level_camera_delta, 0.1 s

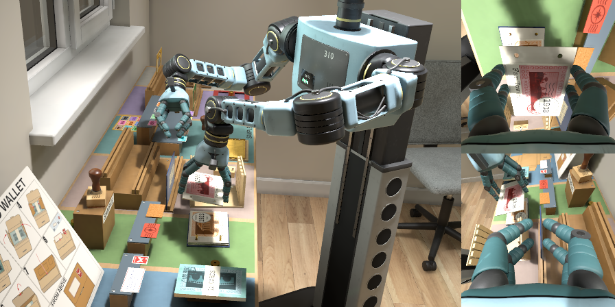R -129 604 1421, 3 58 -81, -99 10 3, 15, tips 19 -15 131, 19 15 131, -19 16 131, -19 -15 131. L -30 672 1212, -17 99 1, -99 -17 -2, 97, tips 19 56 132, 19 -57 133, -19 -58 133, -19 56 133. Base. Camera 795, 2 42 90, 100 -6 0

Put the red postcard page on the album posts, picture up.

R500530500501500511501t500500500i500500500m500500500r500500499 L514539486500499483486t500493501i500515503m500514503r500486502 B500500500
